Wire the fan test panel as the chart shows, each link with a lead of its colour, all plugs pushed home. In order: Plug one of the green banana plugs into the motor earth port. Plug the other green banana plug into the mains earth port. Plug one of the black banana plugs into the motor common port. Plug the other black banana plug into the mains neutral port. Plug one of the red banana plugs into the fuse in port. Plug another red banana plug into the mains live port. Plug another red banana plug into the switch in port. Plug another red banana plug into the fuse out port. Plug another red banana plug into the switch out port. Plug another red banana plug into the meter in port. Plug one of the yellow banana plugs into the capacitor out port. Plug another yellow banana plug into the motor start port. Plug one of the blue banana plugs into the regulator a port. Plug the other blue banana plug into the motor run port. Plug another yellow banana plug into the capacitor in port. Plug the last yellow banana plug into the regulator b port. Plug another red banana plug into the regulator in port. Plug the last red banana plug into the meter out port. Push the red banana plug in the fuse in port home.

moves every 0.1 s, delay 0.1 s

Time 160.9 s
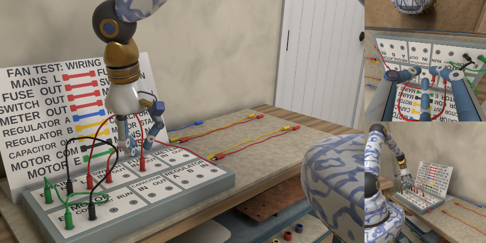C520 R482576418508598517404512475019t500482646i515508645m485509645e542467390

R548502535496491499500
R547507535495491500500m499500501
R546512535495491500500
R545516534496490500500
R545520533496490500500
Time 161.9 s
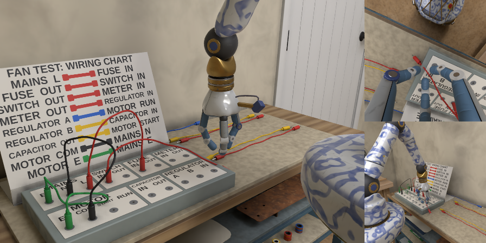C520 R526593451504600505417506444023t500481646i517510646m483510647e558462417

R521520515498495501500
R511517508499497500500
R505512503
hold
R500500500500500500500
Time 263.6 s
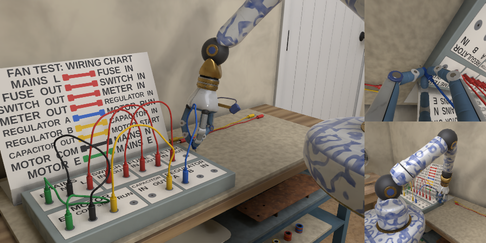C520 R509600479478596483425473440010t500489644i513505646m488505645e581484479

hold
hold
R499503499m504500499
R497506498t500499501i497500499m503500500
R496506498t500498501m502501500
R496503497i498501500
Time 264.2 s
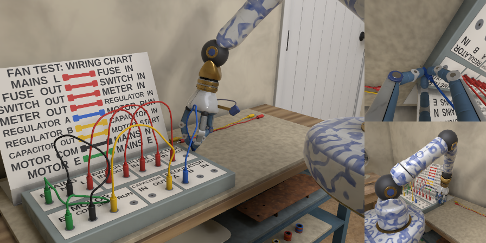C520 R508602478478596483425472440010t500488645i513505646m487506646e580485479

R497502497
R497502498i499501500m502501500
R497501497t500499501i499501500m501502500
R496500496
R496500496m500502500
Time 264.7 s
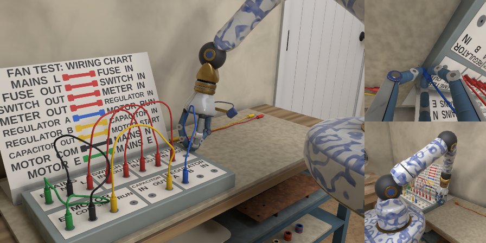C520 R507602478478596483425472440013t500484647i513506646m487506646e578485479

R497500497i500501501m499502501
Rt500504498i500501500m500501500
R498500498499500500500m501500500
Rm501500500
hold
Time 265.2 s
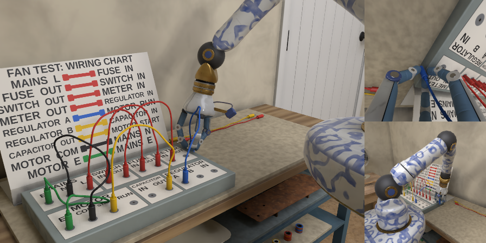C520 R506602477478596483425472440015t500481648i512506646m488507646e578486479

hold
R499499499t500510496i494497497m505497497
R500499499
R503496502
R507492506t500510496m504497498
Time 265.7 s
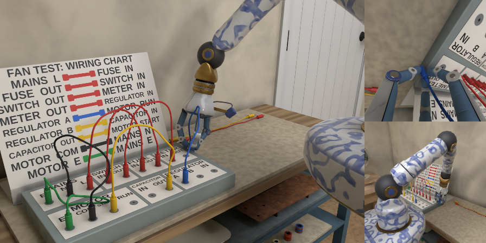C520 R506602477479596482425472440011t500482648i510506645m490506645e578486479

R509487507i495496497m505496497
R507484505t500507497i494495496m507495496
R504487502t500508497i492494496m508495496
Rt500509496i492494495m509494495
R500498501
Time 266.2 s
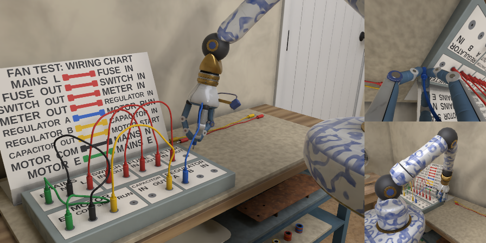C520 R510596479478596483425472440008t500485647i509506644m492506644e583482479

Rt500512494i490494494m510493494
Rt500513493i489493493m511493493
Rt500514493i488493493m512492493
R501490498500503499500t500514493i487492492m513491492
R502477496499508497500t500515492i486491491m514491491
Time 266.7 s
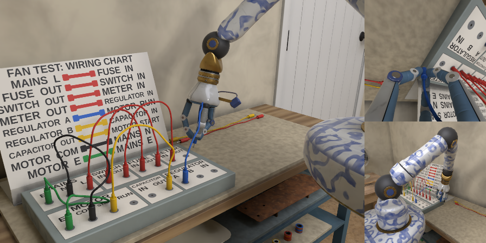C520 R510596480478596482424472441007t500486646i508506644m492506644e583481478

R505466485498516495500t500516492i485491490m514490490
R508462471497524494500
R511462461497529493500
R513464456497531492500
R512467453497531493500
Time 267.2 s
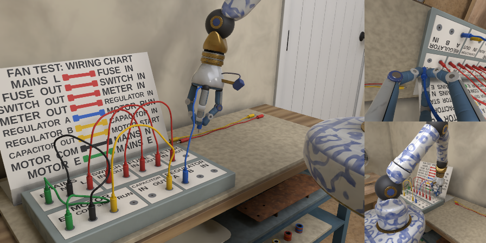C520 R513578467481597486406478474006t500486646i508506644m492506644e585461460

R509471451496530493500i485490490m515490490
R503476448497530493500
R497481446497531493500
R491487445498531494500
R487493445498531494500
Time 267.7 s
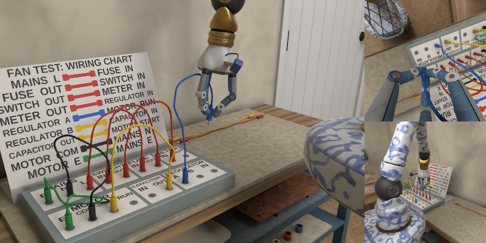C520 R516565440486599491405490529006t500486646i508506644m492506644e584450436

R482501447498531495500
R478507448499531495500
R476514450499531495500
R475520452499531496500
R472525457500531497500e460521479
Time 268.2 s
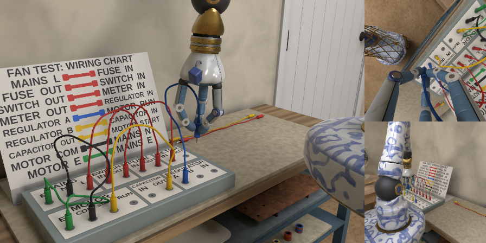C520 R505568413492600495433499575006t500486646i508506644m492506644e570454424

R468527462501531497500e459526477
R462528477501532497500
R456527494501532498500
R454521513501531498500
R455515527501530499500
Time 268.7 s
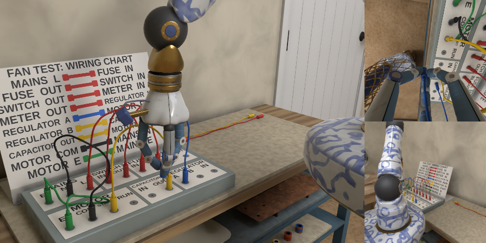C520 R486582401497600499483500599006t500486646i508506644m492506644e549470415

R467516526501526499500
R482521517502521500500
R494522506501513500500
R499519501501506501500
R501512500
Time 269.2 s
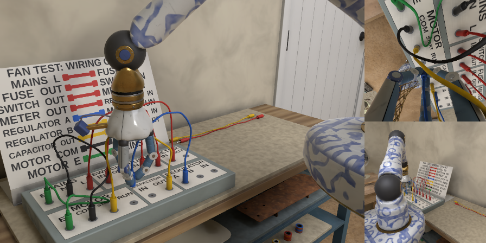C520 R475591409500600502519498598006t500486646i508506644m492506644e541481414

hold
hold
hold
R502501499501500505500
R504503498502500508500
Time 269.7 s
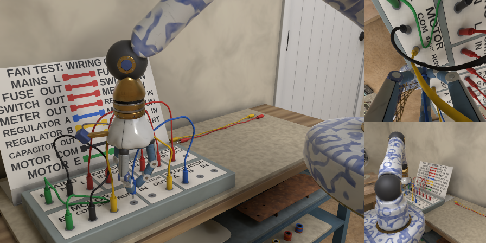C520 R475594409498600502520498598006t500486646i508506644m492506644e541481413

R504503498502500506500
R501504499
R500505500
R500505500
R501506500
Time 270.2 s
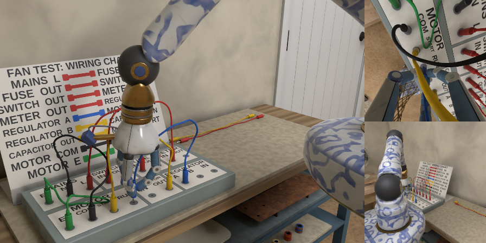C520 R476596408491600505521497598006t500486646i508506644m492506644e542480411

R500508500
hold
R500502501
hold
hold
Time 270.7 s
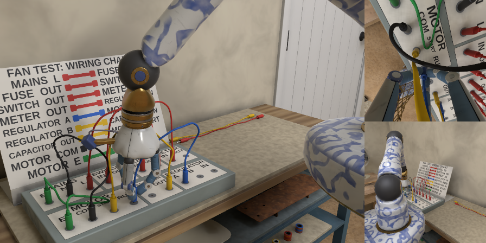C520 R476598408491600504521497598006t500486646i508506644m492506644e541481411

R500504500t500519490i482488487m518488487
R500508500t500525485i475485480m525484480
R500510501t500526484i475484479m525484479
R500511501500500500500i475484479m525484479
R501512501
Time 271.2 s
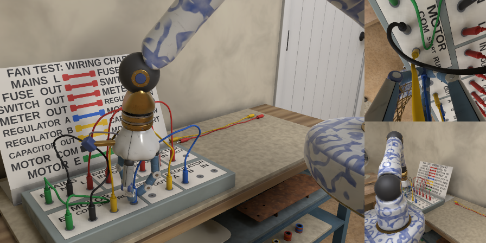C520 R476599408491599504521498598005t500486646i507506644m493506644e540482411

R501513501
hold
hold
R501513500
R501514500
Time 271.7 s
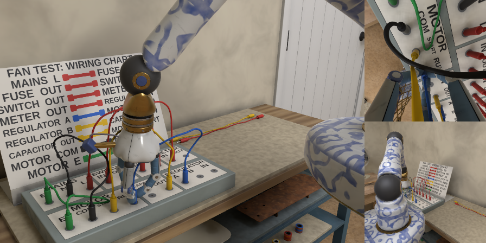C520 R476600408490599504521498598005t500487646i508506644m494507643e540482411

hold
R501515501
hold
hold
R501515501
R501516501
R501517500
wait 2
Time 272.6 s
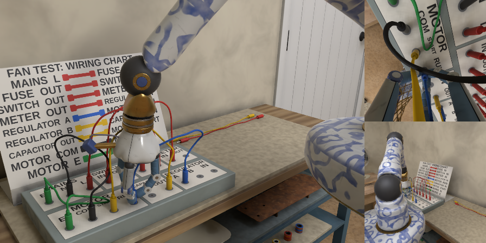C520 R476601408490599504521498598005t500487646i508507644m494507642e540483411

hold
R501509501t500513493i486490491m513491492
R501499501t500499500i502498501m499499501
R500498501i503498501m498499501
Rt500499500i503499500m498500501
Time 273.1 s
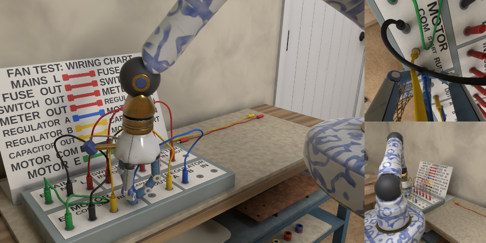C520 R476601409491600504521498598008t500484646i507509644m494508643e540482411

R499499501t500500499i503499500m497501500
Rt500499499i503500500m497501500
Rt500496500i507502501m492502502
R500497499t500495500i507502501m492502502
R501488493500499500500i506502502m493502503
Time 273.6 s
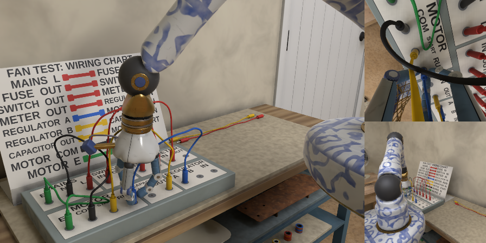C520 R475600409491599504521498598019t500480646i514509645m487509644e540482411

R503479485500498500500t500499500i504501501m495501502
R511475471500496500500
R520476461500496500500
R532475462e524472484
R541474473m499501500e530468490
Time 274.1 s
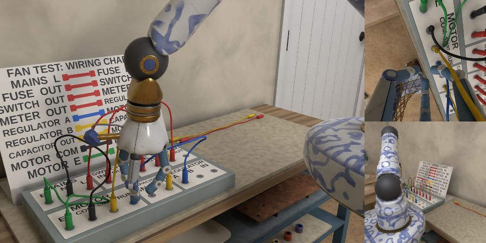C520 R481590396491599504516498599025t500479646i518510646m483510646e546475406

R548475492e534465498
R550479509e536467506
R547484520e533472511
R540488522e528479512
R524493515
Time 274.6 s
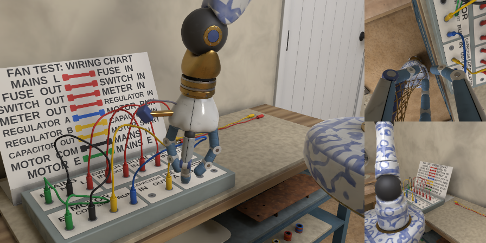C520 R507579397490599504516498599026t500479646i518510646m482511646e566456407

hold
R501501501
hold
R502498502500499500500
R507490509500498501500
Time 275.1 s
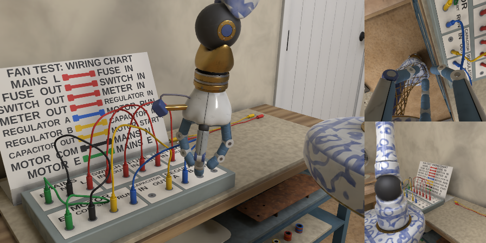C520 R509578399491599504516498599026t500479646i518510646m482511646e568455408

R515481519500496503500
R522473530499493505500
R526470539499490507500
R524476548499489508500
R521484554499489508500t500502500i499499500m502499500
